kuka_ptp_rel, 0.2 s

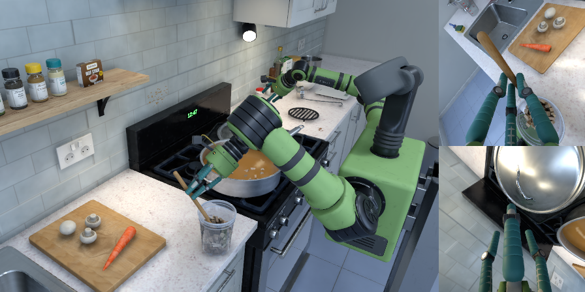R joints 126 72 -116 88 -106 63 -51, 597 -504 1171, 65 -23 -72, -68 25 -69, 61. L joints 139 21 -133 119 88 -94 -40, 474 243 1152, 39 68 -61, 87 -50 0, 19. Torso joints 771. Camera 2 886 1722, 46 -76 -47, -85 -53 3

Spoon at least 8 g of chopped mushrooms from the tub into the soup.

R: PTP_REL {A1 -0.03, A2 -0.09, A3 0.00, A4 -0.12, A5 0.05, A6 -0.01, A7 -0.03}
L: PTP_REL {A1 -1.95, A2 4.35, A3 1.14, A4 -0.95, A5 -0.68, A6 1.34, A7 -2.61}
L: GRIP(0.0)
